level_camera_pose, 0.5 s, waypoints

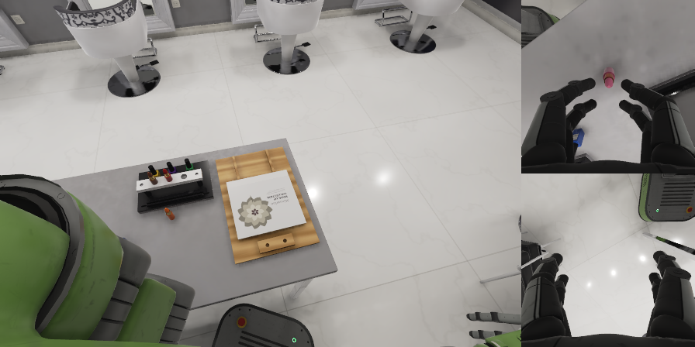R 572 684 9, 0 100 0, -96 0 27, 126, tips 18 -74 147, 18 74 147, -18 74 147, -18 -74 147. L -585 762 125, 1 100 0, -96 1 27, 36, tips 18 26 146, 18 -26 147, -18 -26 147, -18 26 147. Base. Head 16 56. Camera 834, 0 83 56, 100 0 0
R643671252500600500404500527126t500500500i500500500m500500500r500500500 L354691281501600500404501527036t500500500i500500500m500500500r500500500 B500500500 E500500

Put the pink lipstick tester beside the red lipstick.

L353700281500600500404500527036i500499500
